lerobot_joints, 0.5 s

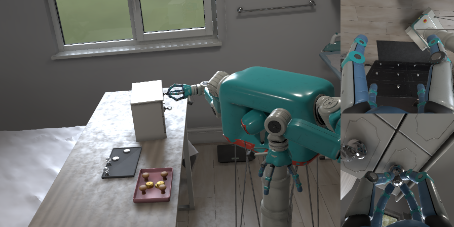R joints -31 27 114 57 106 -81 -72, -129 -813 177, 78 -63 0, -13 -16 98, 20, tips 0 -17 122, 17 0 122, 0 17 122, -17 0 122. L joints 68 65 -41 125 -80 109 -16, 373 254 275, -1 2 -100, 0 -100 -2, 126, tips 0 73 123, 73 0 123, 0 -73 123, -73 0 123. Torso joints 519. Base. Camera 1356 894 1065, -59 -69 -41, -72 68 -11
{"right_j1.pos": -30.9, "right_j2.pos": 27.1, "right_j3.pos": 114.3, "right_j4.pos": 57.4, "right_j5.pos": 105.8, "right_j6.pos": -81.4, "right_j7.pos": -72.2, "right_grip.pos": 16, "right_thumb_x.pos": 0.0, "right_thumb_y.pos": -16.6, "right_thumb_z.pos": 122.4, "right_index_x.pos": 16.8, "right_index_y.pos": 0.0, "right_index_z.pos": 122.3, "right_middle_x.pos": 0.0, "right_middle_y.pos": 16.8, "right_middle_z.pos": 122.0, "right_ring_x.pos": -16.8, "right_ring_y.pos": 0.0, "right_ring_z.pos": 122.5, "left_j1.pos": 67.6, "left_j2.pos": 64.5, "left_j3.pos": -41.1, "left_j4.pos": 124.6, "left_j5.pos": -80.4, "left_j6.pos": 109.1, "left_j7.pos": -15.6, "left_grip.pos": 100, "left_thumb_x.pos": 0.0, "left_thumb_y.pos": 72.7, "left_thumb_z.pos": 123.1, "left_index_x.pos": 72.8, "left_index_y.pos": 0.0, "left_index_z.pos": 123.1, "left_middle_x.pos": 0.0, "left_middle_y.pos": -72.8, "left_middle_z.pos": 123.1, "left_ring_x.pos": -72.8, "left_ring_y.pos": 0.0, "left_ring_z.pos": 123.1, "t1.pos": 519.0, "forward.pos": 0.0, "left.pos": 0.0, "turn_left.pos": 0.0}

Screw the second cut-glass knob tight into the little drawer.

{"right_j1.pos": -32.2, "right_j2.pos": 26.7, "right_j3.pos": 111.7, "right_j4.pos": 57.3, "right_j5.pos": 108.5, "right_j6.pos": -79.8, "right_j7.pos": -35.4, "right_grip.pos": 4, "right_thumb_x.pos": 0.0, "right_thumb_y.pos": -10.3, "right_thumb_z.pos": 119.8, "right_index_x.pos": 7.5, "right_index_y.pos": 0.0, "right_index_z.pos": 118.1, "right_middle_x.pos": 0.0, "right_middle_y.pos": 8.0, "right_middle_z.pos": 118.4, "right_ring_x.pos": -7.2, "right_ring_y.pos": 0.0, "right_ring_z.pos": 118.2, "left_j1.pos": 67.6, "left_j2.pos": 64.5, "left_j3.pos": -41.1, "left_j4.pos": 124.6, "left_j5.pos": -80.4, "left_j6.pos": 109.1, "left_j7.pos": -15.6, "left_grip.pos": 100, "left_thumb_x.pos": 0.0, "left_thumb_y.pos": 72.7, "left_thumb_z.pos": 123.1, "left_index_x.pos": 72.8, "left_index_y.pos": 0.0, "left_index_z.pos": 123.1, "left_middle_x.pos": 0.0, "left_middle_y.pos": -72.8, "left_middle_z.pos": 123.1, "left_ring_x.pos": -72.8, "left_ring_y.pos": 0.0, "left_ring_z.pos": 123.1, "t1.pos": 519.1, "forward.pos": -0.1, "left.pos": 0.0, "turn_left.pos": 0.0}
